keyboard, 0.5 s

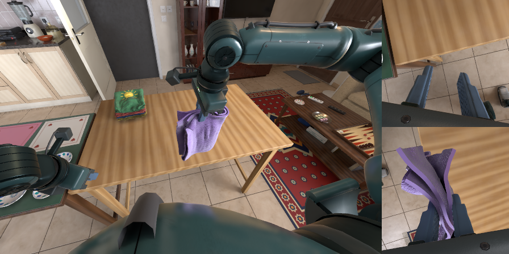R 29 272 327, -12 96 25, -27 -28 92, 18. L -309 391 196, -12 90 42, 96 22 -20, 36. Base. Head -15 45. Camera 1395, 0 71 71, 100 0 0

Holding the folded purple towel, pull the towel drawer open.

R> x9 B 6 0 4.7
